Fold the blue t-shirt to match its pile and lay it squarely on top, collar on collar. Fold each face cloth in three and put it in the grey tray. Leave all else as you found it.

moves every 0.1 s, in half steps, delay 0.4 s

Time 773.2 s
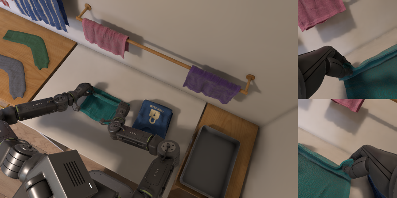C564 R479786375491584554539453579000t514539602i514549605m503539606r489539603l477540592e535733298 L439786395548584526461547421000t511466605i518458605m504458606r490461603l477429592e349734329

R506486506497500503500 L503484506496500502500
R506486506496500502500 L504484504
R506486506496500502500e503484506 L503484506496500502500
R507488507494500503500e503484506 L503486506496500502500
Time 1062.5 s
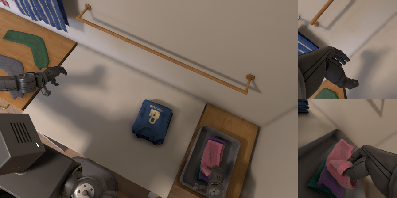C564 R592777286509598517543481588004t508535603i514550605m504553606r489548603l477547592e526708218 L404754396514597522450526417053t513493605i518428606m503428605r489428602l478428593e310715357

R496508490496500502500
R496508490494500503500
R494510492
R496510493496500502500
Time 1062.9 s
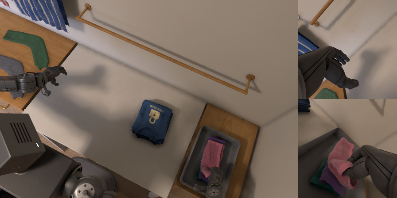C564 R592778285508599515544483588004t508535603i514549605m504553605r489548603l477547592e525708218 L404754396514597522450526417053t513493605i518428606m503428606r489428602l478428593e310715357

R496510496496500502500
R496508496496500502500
R496510496496500502500
R496510496496500502500
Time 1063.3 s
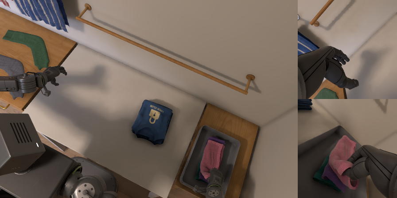C564 R591779283506599513544486589004t508535603i514549605m504553605r489548603l477547592e526707218 L404754396514597522450526417053t513493605i518428606m503428606r489428602l478428593e310715357

R497510497496500502500
R499510499497500503500
R499508499497500503500
hold
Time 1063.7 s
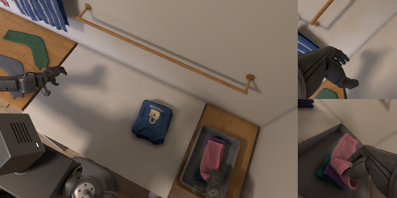C564 R591781282505599510544488589004t508534603i514549605m504552605r489548603l477547592e526707218 L404754396514597522450526417053t513493605i518428606m503428605r489428602l478428593e310715357

hold
hold
hold
R499498499497500500500t508526486r500497499
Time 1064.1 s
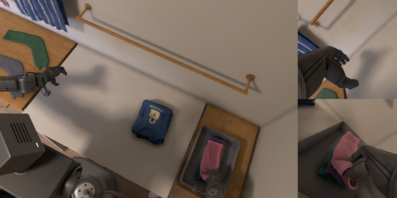C564 R591783282504600508544491589004t508534603i514549605m504552605r489548603l477547592e527707220 L404754396514597522450526417053t513493605i518428606m503428606r489428602l478428593e310715357

R499498499494500500500t507518492i503488496m500493497r500499499l500502500
R499498499492500503500t505502499i503497499m500498499r500503499l500506500
R497498500492500503500t504493502i502502501m500499500r500505499
R499496499492500503500t503488501i501508500m500505500r501508499l500508500
R497496497492500503500t503492501i501504500m500501500r500503500l500503500
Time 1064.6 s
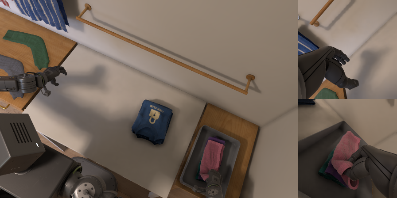C564 R591784282503600507544492589004t508534603i514549605m504552605r489547603l477547592e527707220 L404754396514597522450526417053t513493605i518428606m503428605r489428602l478428593e310715357

R497496497490500504500t502490500i501508500m500506500r500506500l500507500
R497498497489500506500t500497500i500502500m500502500r500503500l500503500
R497498497489500506500t500494500i500507500m500507500r500508500l500508500
R497498497489500506500t499499500i500502500m500502500r500503500l500503500
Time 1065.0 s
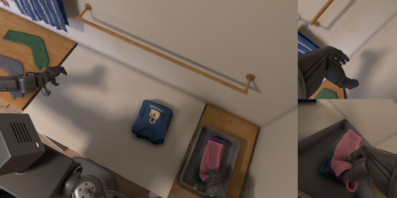C564 R591784281501600502544498590016t512525604i517554605m504554605r490554602l476555592e528706221 L404754396514597522450526417053t513493605i518428606m503428606r489428602l478428593e310715357

R497498497487500505500t500494500i500507500m500507500r500507500l501507500
R497496497486500506500t500498500i500503500m500502500r500502500l501502500
R497496497486500506500t500494500i500508500m500507500r500507500l500507500
R497496497487500507500t500498500i500504500m500502500r500501500l500502500
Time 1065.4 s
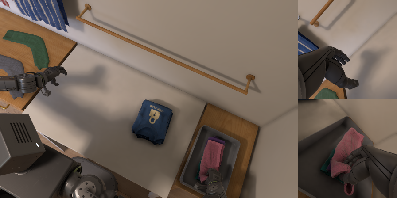C564 R590784281498600495544505590028t513519604i518559605m504559605r489560602l476561592e529705223 L404754396514597522450526417053t513493605i518428606m503428605r489428602l478428593e310715357

R496498496489500506500t500493500i500510500m500507500r500506500l500506500
R497496494489500506500t500492500i499512500m500508500r500507500l501505500
R496496493489500506500i499511499m500507500r500507500
R496494493489500506500i500508499l500502500
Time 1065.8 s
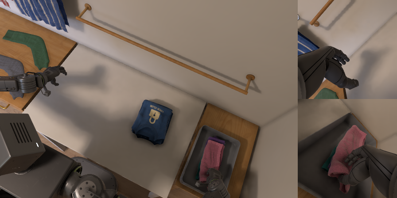C564 R590783280494599487544514589038t513514604i518565605m503565605r489566602l477567592e530705225 L404754396514597522450526417053t513493605i518428606m503428606r489428602l478428593e310715357

R496492493490500504500i500504499m500501500l500502499
R496488493490500504500r500501500l500502499
R494482494i501500500
R494474494497500500500t500499500m500501500r500501500l500502500
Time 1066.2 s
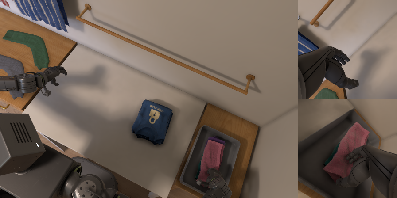C564 R590783279491598481543521588055t513506604i517576605m503573605r489573602l477573592e531705226 L404754396514597522450526417053t513493605i518428606m503428606r489428602l478428593e310715357

R494464494501500499500i500496501
R497456494504500498500
R496450496504500498500
R497448497504500498500t500499500m500501500r500501500
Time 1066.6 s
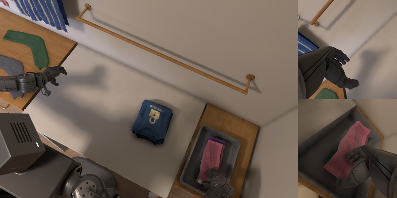C564 R589781278488596476542527587058t513506604i517579604m503573605r489574602l477575591e531704227 L404754396514597522450526417053t513493605i518428606m503428606r489428602l478428593e310715357

R496448499506500497500l500501500
R497448500507500496500t500499500r500501500
R496448502510500496500
R497446506510500496500t500499500i500501500m500501500r500501500
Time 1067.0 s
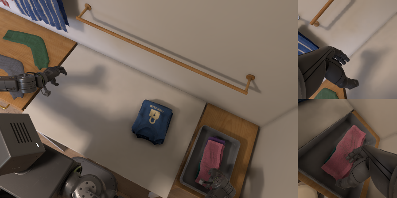C564 R589773277489597478543525587057t513505604i517575605m503574605r489574602l477576591e529704223 L404754396514597522450526417053t513493605i518428606m503428606r489428602l478428593e310715357

R497444509510500496500
R497444511510500496500t500499500m500501500r500501500l500502499e494504492
R497442514510500496500t500499500e494506492
R497440514510500496500t500499500i500501500m500501500r500501500e498504496
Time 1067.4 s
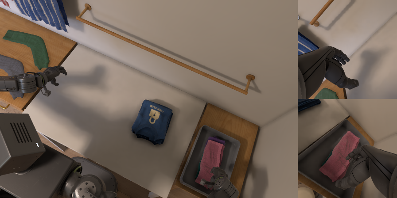C564 R589765278492598482543520588058t513504604i517575605m503575605r489575602l477576591e527704220 L404754396514597522450526417053t513493605i518428606m503428606r489428602l478428593e310715357

R498438517507500496500t500499500e499500499
R498440517507500496500l499503499
R497458514506500497500
hold
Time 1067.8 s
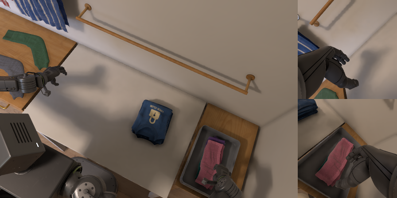C564 R589755280494599488544513589060t512503605i517575605m503576605r489576602l478575591e526704217 L404754396514597522450526417053t513493605i518428606m503428606r489428602l478428593e310715357

hold
hold
hold
R479488502501500499500t500498500i500502500m500502500r500502500l500503499 L493498502t500503500i500497500m500498500r500497500l499495499
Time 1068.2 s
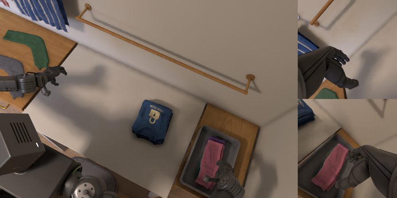C564 R589747283496600491544509589061t512503605i517576605m503576605r489577602l477576591e525704217 L404754396514597522450526417053t513493605i518428606m503428606r489428602l478428593e310715357

R459478505504500498500t500497500i500503500m500503500r500503500 L487496505499500501500m500497500r500496500
R444470507t500496500i500503500m500503500r500504500l500504498 L483494506497500503500t500505500i500495500m500496500r500495500l499494498
R441470507504500498500i500502500m500502500 L482494507496500502500t500503500i500497500
R441470507504500498500t500497500i500503500m500503500r500503500l500503499 L482494507496500502500t500505500i500496500m500495500r500496500l500494498
R442470508t500497500i500503500m500503500l499504498e480512478 L483496509496500502500t500503500
R439470508504500498500t500497500i500504500m500504500r500503500l499505498e480508478 L483494509497500503500t500505500i500495500m500495500r500495500l500494498
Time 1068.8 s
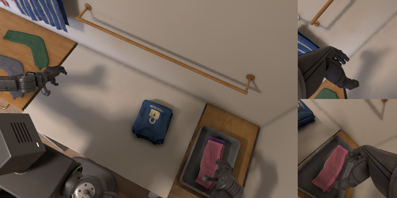C564 R586745284497600493544508589064t512501605i518578605m503578605r489578602l477579590e524704215 L403754397513597522450526417056t513495605i518426606m503426606r489426602l477426592e310714357

R441470507504500498500t500497500r500503500e481510482 L483494509497500503500
R441470507t500497500i500503500m500503500r500504500l499504498 L483494506t500505500i500495500m500496500r500495500l500496498
R441470507506500500500t500497500m500503500l500503498 L483494506496500502500m501497500
R442472508t500497500i500502500m500504500r500503500l500503498 L483496506t500504499i500496499m501495499r500496500l500497498
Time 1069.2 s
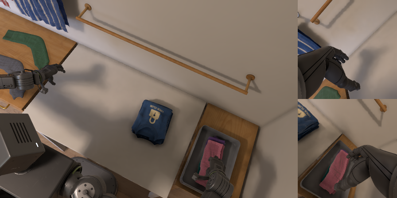C564 R576740285498600495544505590072t512497605i518582605m503581605r489582602l477581590e520705210 L400753398512597519450523417066t513500605i518422606m503421606r489421602l477421590e308712355

R442470508506500500500i500502499r500503500 L482494507497500503500r500497500l500497499
R442470508t500497499i500503499m500503500r501503500l499504498 L483494506497500503500t500504499i500496499m500495500r500496500l500497498
R444472507504500498500e484486485 L486494506r500497500
R460480504r500501500e488482489 L489496503l500499500
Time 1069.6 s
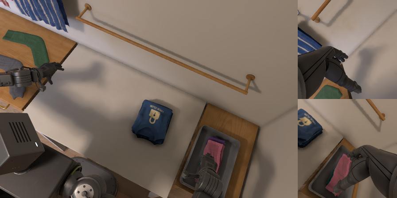C564 R567735287499600497544503590079t512493604i518586605m503585605r489586602l476584588e517706207 L398752399511598518449521416077t512505605i518416606m503417606r489416602l477416588e307709354

L493498502l500501501
R493496499 Ll500500501
Ll500499500
hold
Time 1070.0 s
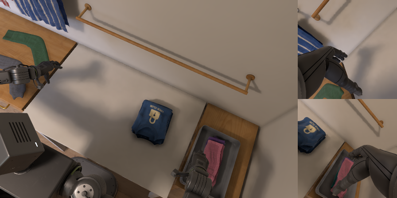C564 R556730289500600500544500590081t512490603i518588605m503589606r490590602l476586587e514706204 L395751401509598516449518416081t512510603i518411604m504411605r489411602l477413586e306707353

hold
hold
hold
L496500499
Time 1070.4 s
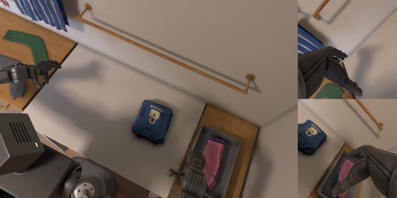C564 R554728289501600501544499590081t512489603i518589604m503589606r489590602l476588586e513704203 L394751401509598516449518416081t512511603i518412605m504410605r489410602l477413586e306707353

hold
hold
L499500499
hold
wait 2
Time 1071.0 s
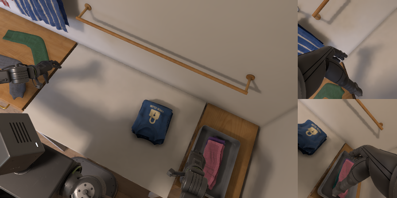C564 R554729289500600500544499590081t512489603i518589604m503589606r489590602l476588586e513704203 L394751401509598516449518416081t512511603i518412605m504410605r489410602l477412585e305707352

hold
hold
hold
hold
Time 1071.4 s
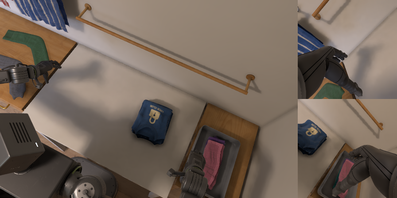C564 R554729289500600500544499590081t512489603i518589604m503589606r489590602l476588586e513704203 L394751401509598516449518416081t512511603i518412605m504410605r489410602l477412585e305707352

hold
hold
hold
hold
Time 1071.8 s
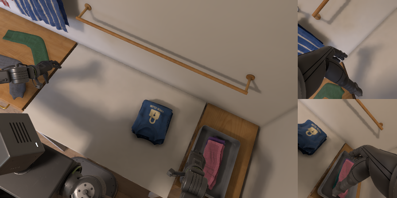C564 R554729289500600500544499590081t512489603i518589604m503589606r489590602l476588586e513704203 L394751401509598516449518416081t512511603i518412605m504410605r489410602l477412585e306707352

done
